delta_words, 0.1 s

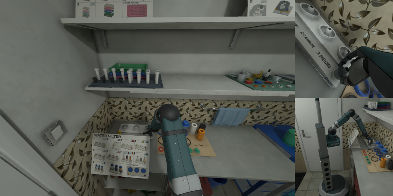R 26 780 645, 0 100 0, -16 0 99, 10, tips -1 29 123, 26 63 125, 7 45 70. Base. Camera 847, 0 50 86, 100 0 0

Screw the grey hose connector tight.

R right 2 tipaway 0 close 10t515503500i492497499m500500500 B500500500
